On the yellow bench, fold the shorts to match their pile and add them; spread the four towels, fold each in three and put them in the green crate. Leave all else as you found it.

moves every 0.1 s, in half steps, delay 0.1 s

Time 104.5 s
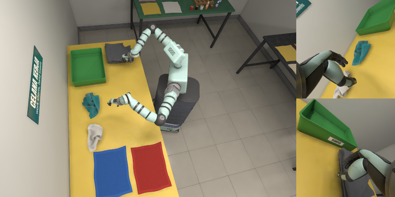C560 R468852554492600503410492542020t513523604i518556606m503556605e534781599 L459824411491600501598509484046t513490604i518432605m504431606e549799372

R500496502e499516506 Le492518503
Re499516506 L502492502e492518503
Re499522508 Le490522504
Re499522508 Le490524504
Re497528509 Le489530504
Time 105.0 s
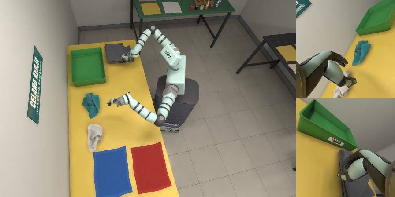C560 R468852554492600503410491542020t513523604i518556606m503556605e535785601 L459824411492600501598509484046t513490604i518432605m504431606e548802373

Re497526509 Le487530506
Re497528507 Le485532507
Re497530509 Le483538507
R502496502e497530507 L504496501e481538505
Re497526505 L504498501e481536505
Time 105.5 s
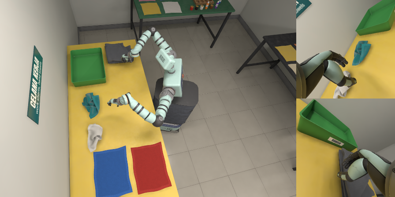C560 R468852554492600503410491542020t513523604i518556606m503556605e535792604 L459824411491600501598509484046t513490604i518432605m504431606e546810374

R504496501e496522503 Le480534503
R504500501e494520501 Le480530503
Re494514499 L504498499
hold
hold
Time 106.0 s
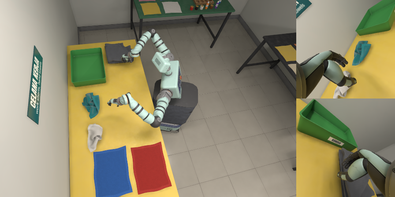C560 R468852554492600503410491542020t513523604i518556606m503556605e535798605 L459824411491600501598509484046t513490604i518432605m504431606e543816375

hold
hold
hold
R499498492500496500500t500496500i500504500m500504500 L490510502t500499500i500501500m500501499
R497494482500490498500t500490500i500510500m500510500 L476520502500500498500t501488499i500507500m500504499
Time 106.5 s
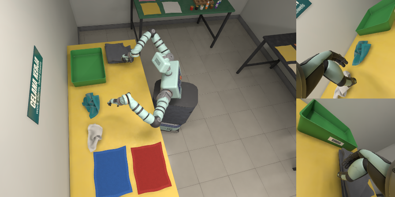C560 R468852554492600503410491542020t513523604i518556606m503556605e535798605 L459824411491600501598509484046t513490604i518432605m504431606e543816375

R495492470500486498500 L460530501500502498500t500498500i500502500m500503500
R494492463500482498500 L449540500500502498500t501488498i500508499m500505499
R493490459500482498500 L445542501498502498500t499503500i500499500m499500500
R495490458500482498500 L443540501498502498500
R495488460498480498500 L444540503500502498500m500498501
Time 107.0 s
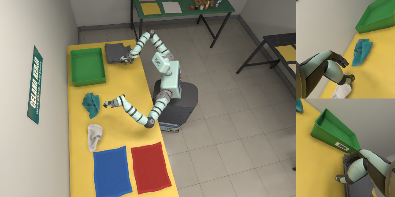C560 R467850545494600503405493529039t513514604i518565606m503566605e531797601 L447833411494600501598506482032t513481603i518438605m504436605e530827378

R493490461497480496500 L446540503500502498500
R493490459499480496500 L445540501498502498500
R493490461500480498500 L443542501498502498500
R495490460500480498500 L443542501
R495488460500482498500 L443540501498502500500
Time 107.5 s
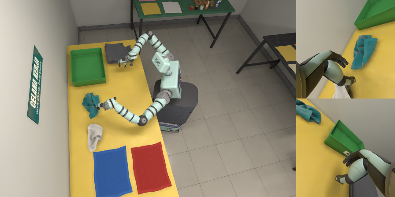C560 R464848533496600501401496510040t513513604i518566606m503566605e527797596 L430846411497600501598503480040t512487604i518435605m504434606e516836386

R493488461498482498500 L443540501498502498500
R493490459498480498500 L443540501500502498500
R493490461500480498500 L443540501500502500500
R496490462499482496500 L447538501498502500500
R497490468498484498500 L458530501
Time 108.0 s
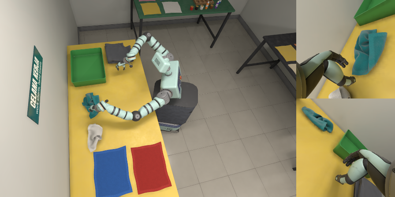C560 R462846521499600501400499492040t513513604i518566606m503566605e523798589 L414858411500600501597500478040t512487604i518435605m504434606e504841399

R498492478498490500500 L472520501498500500500
R500494490500494500500 L488508500
R502496498500498500500
hold
hold
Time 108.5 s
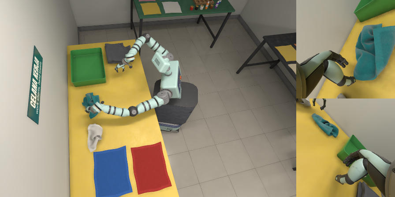C560 R461844516500600500401500483040t513513604i518566606m503566605e521798586 L406864411501600500597499477040t512487604i518435605m504434606e498840407

hold
hold
R503498504
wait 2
L504504501t500498500i500502500m500502499
L502514502t501492499i500505499m500503499
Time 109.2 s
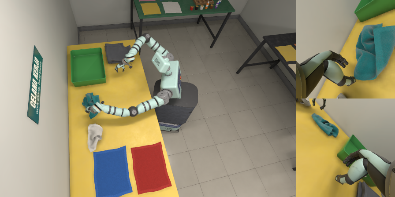C560 R461845516500600500401500483040t513513604i518566606m503566605e521798586 L406864410500600500597500477040t512487604i518435605m504434606e499840407

L500524502500498500500t500498500i500501500m500502500
L500530500500496500500t501491499i500505499m500503499
L500534500t500503501i500499501m500500501
L500536500500498502500
L500534500500496502500m500499501
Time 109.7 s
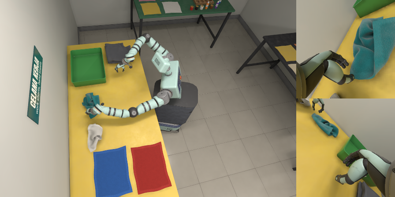C560 R461845516500600500401500483040t513513604i518566606m503566605e521798586 L405873410500600500598500479031t513481604i518438605m504437605e499844407

L500532500500496500500i500499500
L500526502
L502518502500498500500
L502506502
L504498501
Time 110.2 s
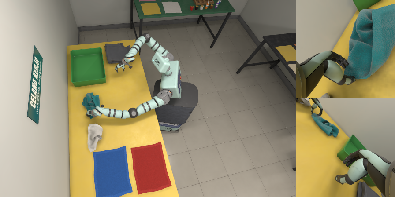C560 R461845516500600500401500483040t513513604i518566606m503566605e521798586 L404881410500600500598500482036t513485605i518437605m504436606e499848407

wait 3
L504498501
L504500501i500499500
Lm499500500
L505502503
Lm499500500
Lm500500499
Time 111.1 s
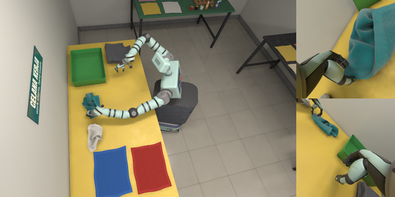C560 R461845516500600500401500483040t513513604i518566606m503566605e521798586 L404881410500600500598500482036t513485605i518436605m503437605e499848407

L504502501
hold
L504502501
Lm500500501
hold
Lt499500500
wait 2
Lt500495500i500505500m500505500
hold
Lt500495500i500505500
L504504501t500495500i500505500m500504500
Lt500495500i500505500m500504500
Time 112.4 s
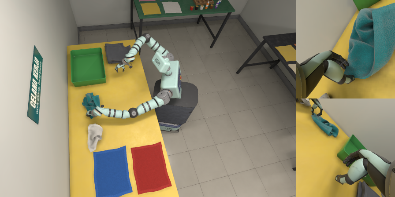C560 R461845516500600500401500483040t513513604i518566606m503566605e521798586 L404881410500600500598500482028t512481605i518440605m503441605e499848408

L504502501t500495500i500505500m500504501
Lt500495500i500505500m500504501
Lt500495500i500505500m500504500
L504504501t500495500i500506500m500505500
Lt500495500i500506500m500505500
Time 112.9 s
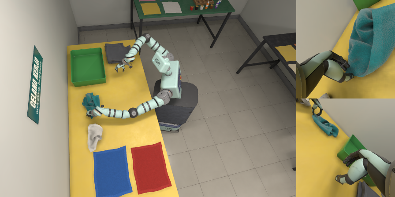C560 R461845516500600500401500483040t513513604i518566606m503566605e521798586 L404881410500600500598500482016t513476605i518447606m503446605e499848408

L504502501t500495500i500506500m500505500
Lt500494500i500506500m500505500
Lt500494499i500507499m500505500
L504504501t500494499i500507499m500505500
Lt500494499i500507498m500505500
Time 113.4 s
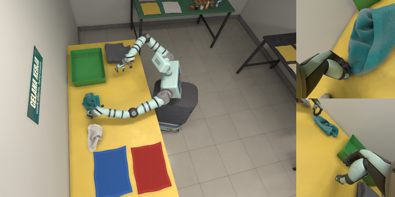C560 R461845516500600500401500483040t513513604i518566606m503566605e521798586 L404881410500600500598500482002t512469605i518455606m503454605e499848408

L504502501t500494500m500505500
Lm500505500
Lt501491497i499504499m500502499
L504504501t503474487i498515493m501508495
R500498500 Lt506461475i496524485m502513492
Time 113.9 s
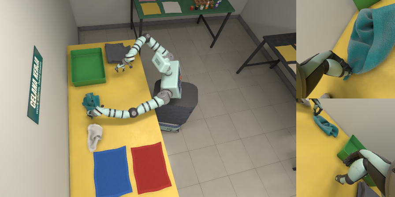C560 R461844516500600500401500483040t513513604i518566606m503566605e521798586 L404881409500600500598500482000t513466605i518460605m503460605e499848408

Lt508460471i496528481m502514491
Lt508464473i496526482
Lt508466474i496524483m502513492
L504502501t508467475
hold
hold
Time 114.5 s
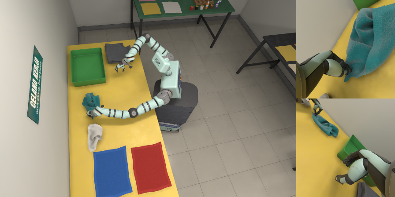C560 R461844516500600500401500483040t513513604i518566606m503566605e520798586 L404881410500600500598500482000t511457602i518464603m503461604e499849408

hold
Li496523484
L504502501
Lt508470477
L504504501
hold
L504502501
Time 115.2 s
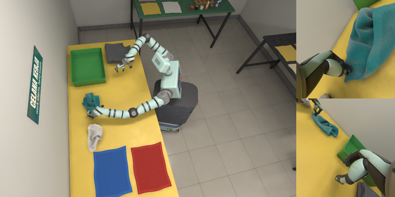C560 R461844516500600500401500483040t513513604i518566606m503566605e520798586 L404882409500600500598500482000t512454600i517465603m503463603e499849408

Lt507472478m501507495
L505502503t508473479
hold
hold
L504502501
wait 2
L508490501500500502500
L511476502501500504500
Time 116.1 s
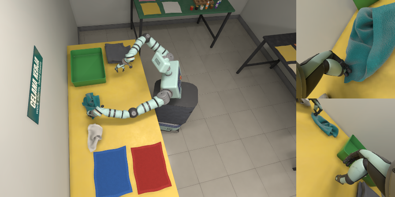C560 R461845516500600500401500483040t513513604i518566606m503566605e520798586 L404882410500600500598500482000t511451599i517466602m504468600e499849408

R502496502 L514460502501500506500
L519446503501500508500m501506497
L519442503501500508500
L517446503501500506500
L512456502501500506500
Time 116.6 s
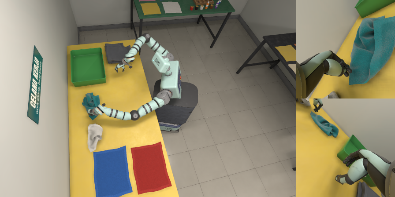C560 R461844516500600500401500483040t513513604i518566606m503566605e521798586 L407872410494600501598506482000t511451599i517466602m504468600e503848401

L509468503t502509504i500495502m499491504
L506482501t502510505i501494502
L504492501t503491497i499507495m499497501
Lt503489495i499511494m499497501
Lt501498499i501505498m499495502
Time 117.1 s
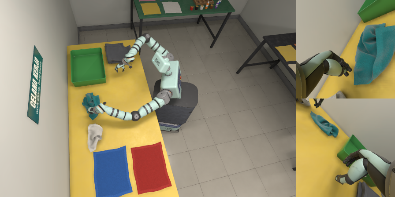C560 R461845516500600500401500483040t513513604i518566606m503566605e521798586 L408865410492600501598508482000t511453601i518462603m504466600e504846399

Lt501506503i502499500m499493503
Lt500510504i502497500m499492504
Lt499509504i500497500
Lt498508503m499494503
Li501501499
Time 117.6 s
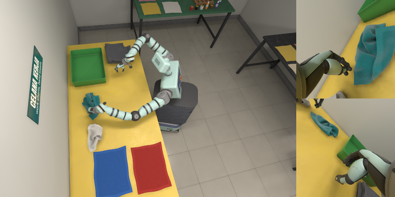C560 R461845516500600500401500483040t513513604i518566606m503566605e521798586 L408865410492600501598508482000t512453601i519461603m504464601e504846399

L500496502500504498500t498513504i502496501m498490504
L496498503499508494500t497526505i502484503m497479505
L494504503498514490500t497536505i502473503m497472504
L492510501496518490500t497532503i501474501m499477501
L494512503497514492500t500520499i499483499m501483499
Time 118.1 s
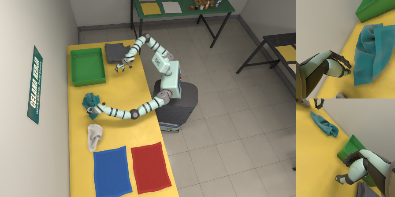C560 R461845516500600500401500483040t513513604i518566606m503566605e521798586 L407866410496600501597504475011t510471606i522448605m501447605e501844404

L499514504499508496500i498492500m502491500
L502514502500504500500t501505499i498497500
L504514501498502502500t501502499i498499500
L502516502498502502500t501501500m501500500
L502516502500502500500t501500500i499500500
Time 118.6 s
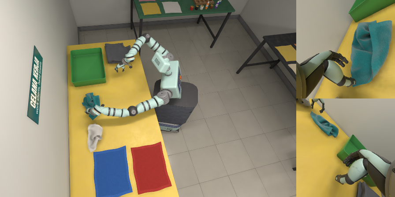C560 R461845516500600500401500483040t513513604i518566606m503566605e521798586 L405871410500600500595500468047t510490605i520431605m503431605e498843409

L503516504500502500500t501500500
L505514503500502500500t501500500i499501500
L504514501500502500500t502500500
L504514501500502500500
L505514503500502500500
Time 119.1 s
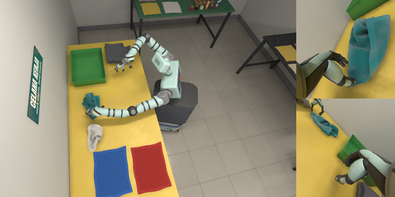C560 R461845516500600500401500483040t513513604i518566606m503566605e521798586 L404876410500600500594500465047t512490605i519431605m503431605e497844410

L505516503
L505512503500502500500
L505506503
L507502503i499500501
hold
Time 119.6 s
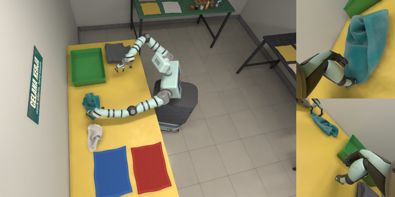C560 R461845516500600500401500483040t513513604i518566606m503566605e521798586 L404881410500600501593500464047t513490605i518432605m503431605e496846411

hold
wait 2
Lt500499500
L504500501
L504502501
hold
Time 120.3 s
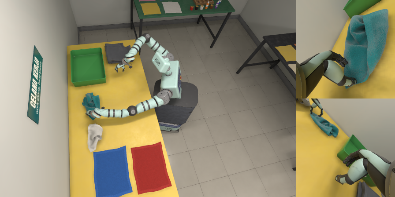C560 R461845516500600500401500483040t513513604i518566606m503566605e520798586 L404881410500600501593501464046t513490605i518432606m503431605e497846411

hold
L506502501t500499499
Li500499499
hold
L506504501
hold
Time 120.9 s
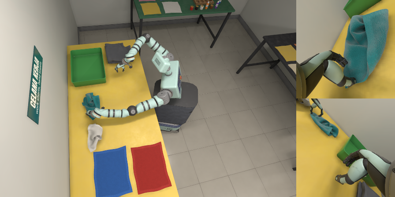C560 R461845516500600500401500483040t513513604i518566606m503566605e520798586 L404881410500600501593501464046t513490604i517432605m503431605e497846411

Lt499500501
Li501499501
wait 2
Lt500499500i500501500m500501500
Lt500495500i500505500m500505500
hold
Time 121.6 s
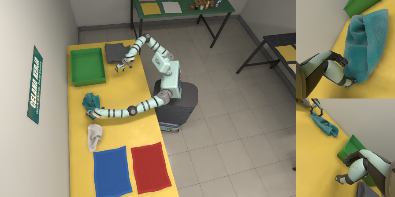C560 R461844516500600500401500483040t513513604i518566606m503566605e520798586 L404881410500600501593501464045t513489605i518431605m503431605e497846411

Li500505500m500505500
Lt500496500i500505500m500504500
Lt500496500i500505500m500504500
Lt500496500i500505500m500504500
Lt500495500i500505500m500504500
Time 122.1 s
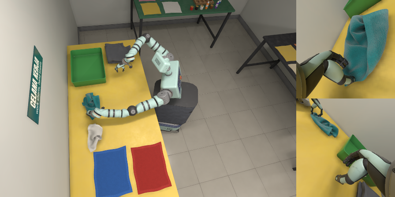C560 R461845516500600500401500483040t513513604i518566606m503566605e520798586 L404881410500600501593501464035t512485605i518436605m503438605e497846411

Lm500504500
Lt500495499i500504500m500504500
Lt500495499i500504500m500504500
Lt500495500i500504500m500504500
Li500504500m500504500
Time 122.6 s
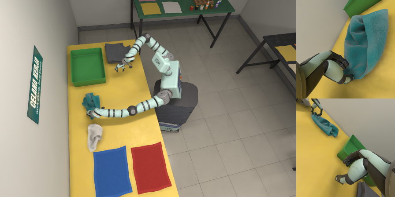C560 R461845516500600500401500483040t513513604i518566606m503566605e520798586 L404881410500600501593501464025t512479604i518440605m504443605e497846411

Lt500497500i500504500m500504500
Lt500496500i500504500m500505500
Lt500495500i500504500m500505500
Li500504500m500505500
Lt500495500i500504500m500505500
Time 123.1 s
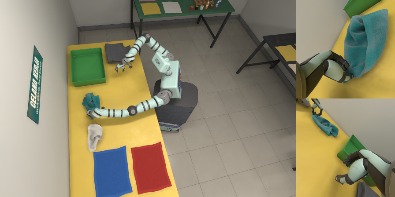C560 R461844516500600500401500483040t513513604i518566606m503566605e520798586 L404881410500600501593501464015t512475605i518445605m504450605e497846411

Lt500494500i500504500m500505500
Li500505500m500505500
Lt501493499i500505500m500506499
Lt501495499i500506500m500507499
Lt501497499i500503500m500507499
